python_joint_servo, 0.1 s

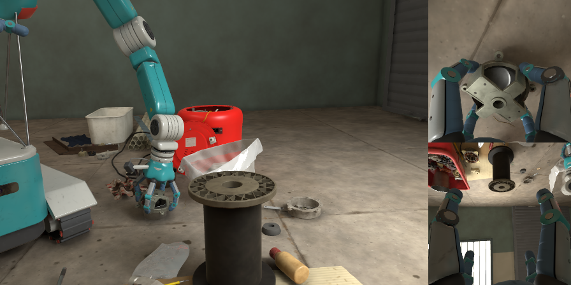R joints 61 47 -75 128 0 -48 14, 432 -10 421, 49 68 -54, -32 72 61, 126, tips 0 -73 123, 72 0 123, 0 73 123, -72 0 123. L joints 23 37 -40 60 -126 49 -139, 268 375 40, -19 -13 -97, -84 -49 23, 78, tips 0 44 122, 46 0 123, 0 -47 122, -45 0 122. Torso joints 39. Camera 989 -177 413, -65 72 -23, 75 66 -3
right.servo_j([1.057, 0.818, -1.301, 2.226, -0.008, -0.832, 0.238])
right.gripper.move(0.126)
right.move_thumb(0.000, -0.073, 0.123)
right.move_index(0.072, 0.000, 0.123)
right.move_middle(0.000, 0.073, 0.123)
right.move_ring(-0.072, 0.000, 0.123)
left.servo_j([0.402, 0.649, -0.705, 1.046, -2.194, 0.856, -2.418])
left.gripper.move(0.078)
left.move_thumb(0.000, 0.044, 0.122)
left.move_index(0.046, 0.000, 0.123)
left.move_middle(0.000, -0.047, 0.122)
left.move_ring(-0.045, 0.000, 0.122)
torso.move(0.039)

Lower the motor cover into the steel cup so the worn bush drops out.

right.servo_j([1.056, 0.817, -1.302, 2.225, -0.009, -0.830, 0.238])
left.servo_j([0.402, 0.646, -0.703, 1.041, -2.187, 0.847, -2.429])
left.gripper.move(0.064)
left.move_thumb(0.000, 0.007, 0.108)
left.move_index(-0.007, 0.001, 0.098)
left.move_middle(0.000, 0.006, 0.098)
left.move_ring(0.007, 0.000, 0.097)
